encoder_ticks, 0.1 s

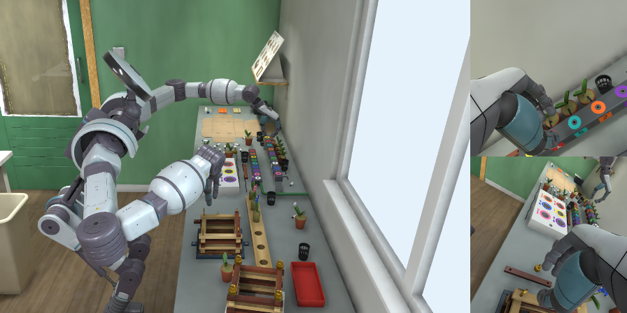R joints 87 79 -43 133 110 -70 -29, 493 -241 166, 0 0 -100, 19 98 0, 34, tips 21 31 153, 34 85 154, 9 85 154. L joints 126 71 -88 93 78 -59 23, 814 493 151, -1 0 -100, -100 5 1, 27, tips 21 -34 153, 34 -81 155, 9 -81 155. Torso joints 334. Base. Camera 507 -1596 976, 5 91 -42, 100 -4 3
3041,2944,1556,3565,3294,1257,1724,34,21,31,153,34,85,154,9,85,154,3477,2854,1042,3105,2930,1375,2305,27,21,-34,153,34,-81,155,9,-81,155,334,0,0,2048

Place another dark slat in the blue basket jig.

3048,2905,1547,3573,3280,1240,1730,34,21,31,153,34,85,154,9,85,154,3468,2852,1046,3006,2981,1399,2196,27,21,-34,153,34,-82,155,9,-81,155,334,0,0,2048
